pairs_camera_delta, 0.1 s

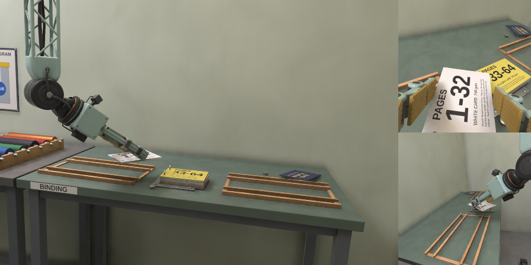R -224 61 1102, 60 50 63, 64 18 -75, 104. Base. Camera 369, 5 -98 -17

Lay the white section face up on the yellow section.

position x=+34 y=+2 z=+2 rotation rx=-1.2 ry=+10.8 rz=+1.6 grip=-10 | base forward=+0 left=+0 turn_left=+0.0
